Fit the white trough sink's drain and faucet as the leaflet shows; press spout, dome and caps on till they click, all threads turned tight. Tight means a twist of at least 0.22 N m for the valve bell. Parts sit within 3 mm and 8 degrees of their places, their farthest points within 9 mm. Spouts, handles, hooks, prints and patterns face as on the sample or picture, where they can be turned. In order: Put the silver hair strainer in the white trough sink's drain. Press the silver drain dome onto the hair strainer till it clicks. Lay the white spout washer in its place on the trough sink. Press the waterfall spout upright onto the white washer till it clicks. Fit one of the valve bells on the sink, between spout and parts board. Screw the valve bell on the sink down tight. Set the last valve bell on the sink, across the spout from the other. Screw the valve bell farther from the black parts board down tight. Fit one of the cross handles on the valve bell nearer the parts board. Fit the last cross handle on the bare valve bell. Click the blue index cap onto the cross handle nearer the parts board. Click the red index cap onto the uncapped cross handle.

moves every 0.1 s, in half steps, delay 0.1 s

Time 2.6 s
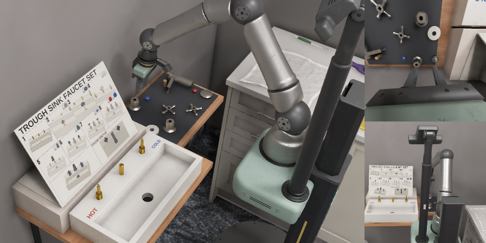C544 R478803611487599506458500409038e561695586

R430554471
R449560479
R468562486501500503500
R484554492
R494540498502498501500
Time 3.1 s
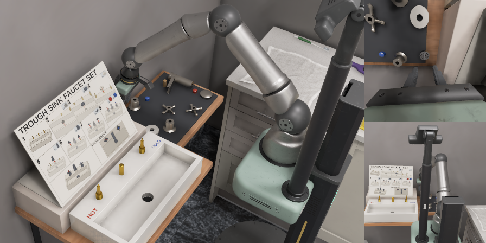C544 R464819605484599506459500409038e546707587

R500524500
hold
R500502500
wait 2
R502500501
R502504501
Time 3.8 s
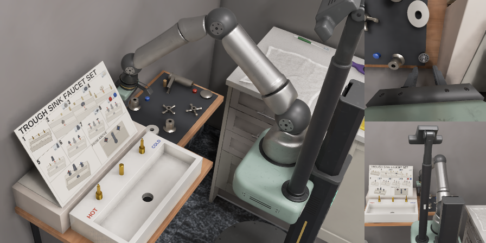C544 R464823605484599507460500408038e543710587

R503508499
R504514501
R504514501500502500500
R503516502
R504516501
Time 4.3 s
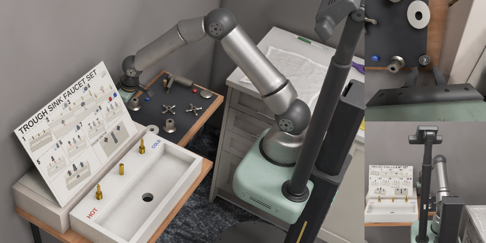C544 R464826605484599507459500409038e543711587

R504516501
R502514501
R500514500
R500516500
R500516500
